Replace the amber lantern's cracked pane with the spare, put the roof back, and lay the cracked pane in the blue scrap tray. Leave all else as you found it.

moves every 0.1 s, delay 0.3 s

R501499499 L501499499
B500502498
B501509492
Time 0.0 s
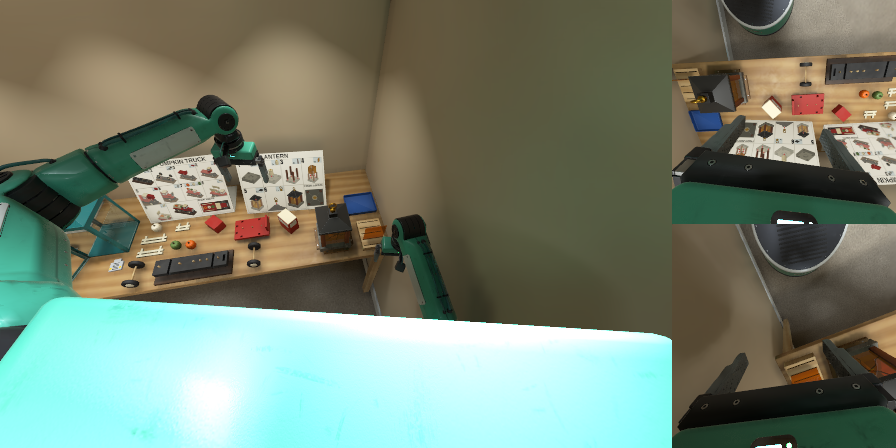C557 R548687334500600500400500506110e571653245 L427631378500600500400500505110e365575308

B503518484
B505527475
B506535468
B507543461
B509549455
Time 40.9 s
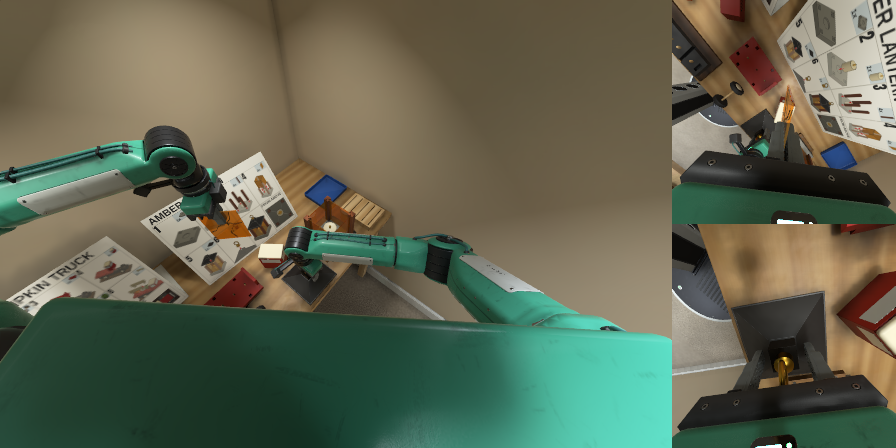C557 R472688322500600500422500563056e565624305 L424621332500600501488499599003e346564282

R501499499500500500490
R501500499500500500490
hold
hold
hold
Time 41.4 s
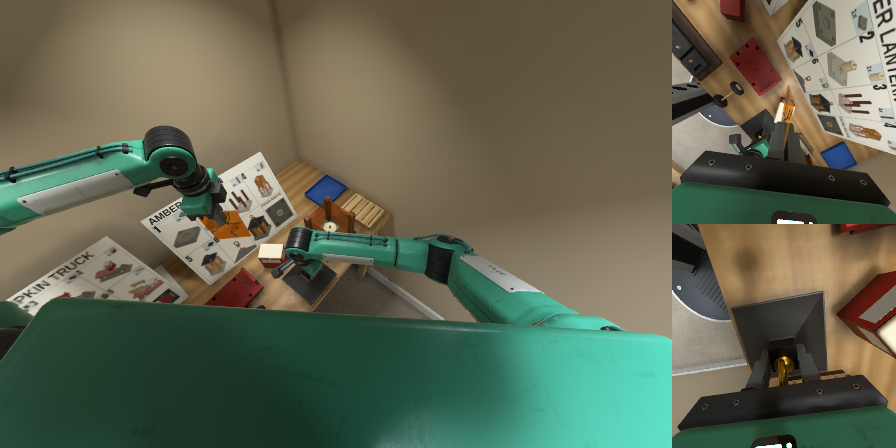C557 R473688322500600500422500562035e565624305 L424621332500600501488499599003e346564282

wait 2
R500493500
R500485500
R500472500
R501464499
R500467499e501489510
R500478499e499491508
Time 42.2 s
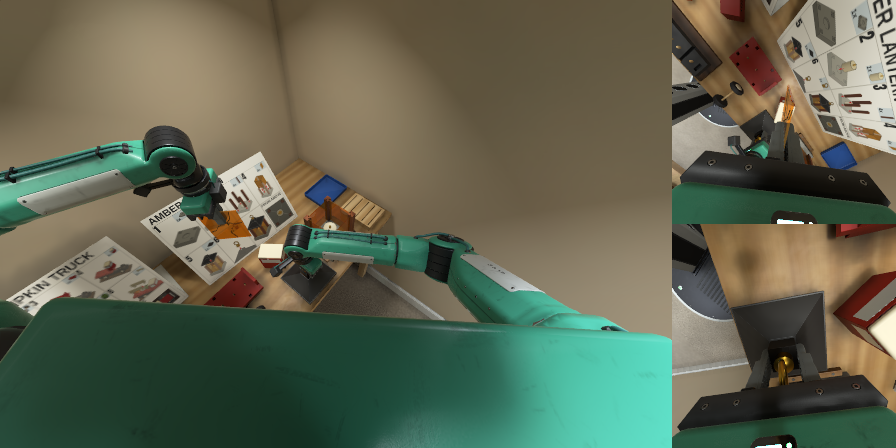C557 R473682322500600500422500562035e565622306 L424621332500600501488499599003e346564282

R501489499
hold
R501499499
hold
hold
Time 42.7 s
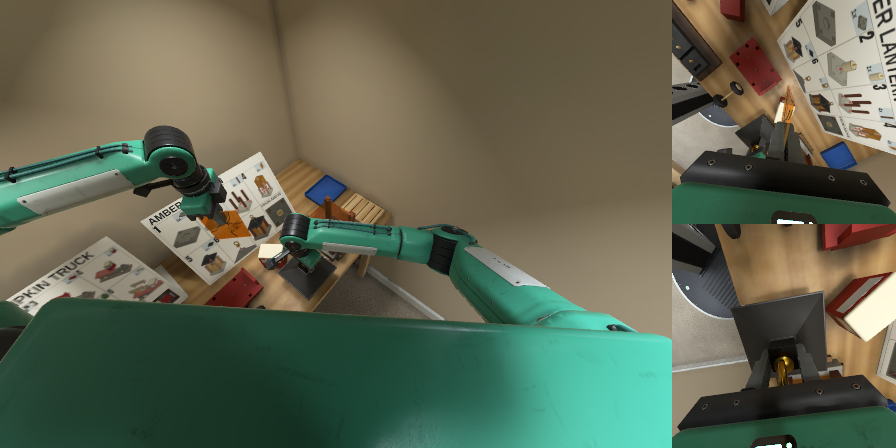C557 R472673322500600500422500562035e566619309 L424621332500600501488499599003e346564282

hold
R501493499
R501485499
R501472499
R501461499
R501452500e497483513
R501449502e497478517
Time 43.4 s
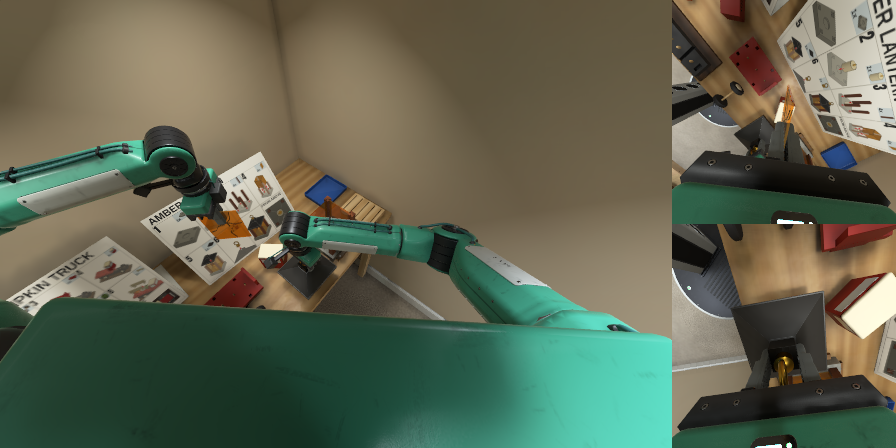C557 R472667322500600500422500563035e566618310 L424621332500600501488499599003e346564282

R505451510e502466523
R510460519e507466522
R516473532e512474515
R521487540e515484508
R523495545e516487505
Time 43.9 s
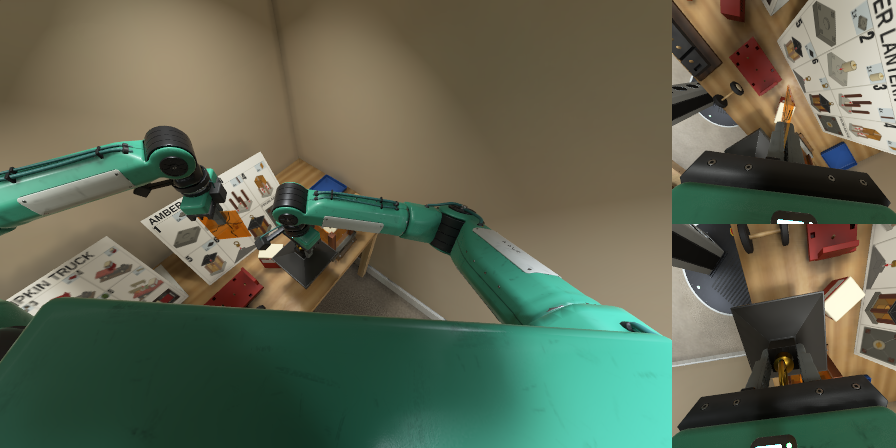C557 R474644326500600500422500562035e567605320 L424621332500600501488499599003e346565282

R523499547e514487505
R522501546
R522501545
R519503537
R515505528
